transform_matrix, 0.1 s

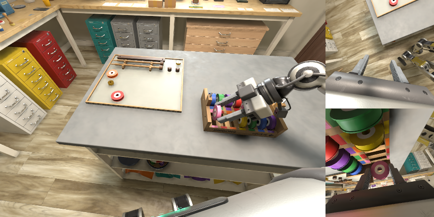R 323 -265 73, 23 63 -74, -94 34 0, 51. L 335 327 217, 31 -15 -94, -79 -59 -17, 61. Base. Head -14 52. Camera 113 -18 428, 60 -15 -79, -24 -97 0
right matrix: -0.252 -0.939 0.233 0.323 -0.699 0.343 0.627 -0.265 -0.669 -0.004 -0.743 0.073; gripper: 0.051
left matrix: 0.525 -0.792 0.311 0.335 -0.797 -0.586 -0.146 0.327 0.298 -0.171 -0.939 0.217; gripper: 0.061
base: 0.000 0.000 0.000
head: -0.245 0.906

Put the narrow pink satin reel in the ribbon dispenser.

right matrix: -0.254 -0.939 0.231 0.323 -0.704 0.344 0.621 -0.265 -0.663 -0.005 -0.749 0.065; gripper: 0.045
